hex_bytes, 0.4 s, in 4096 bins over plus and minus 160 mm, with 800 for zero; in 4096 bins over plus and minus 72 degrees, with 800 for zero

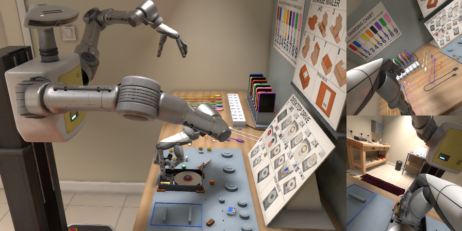R -42 592 937, -17 93 -32, -99 -15 8, 0, tips 23 50 89, 18 56 136, 7 47 82, -11 43 75. L -18 327 1559, 0 100 0, -100 0 9, 104, tips 9 10 133, 25 -112 135, 6 -113 135, -11 -113 131. Base. Camera 662, -1 38 92, 100 2 0

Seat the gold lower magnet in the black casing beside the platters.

7CD7FB8198956AE824FFF7FB7DA7F58037D67F08008008008008008007F98047FC800800800000800800800800800800800800800800800800800800800
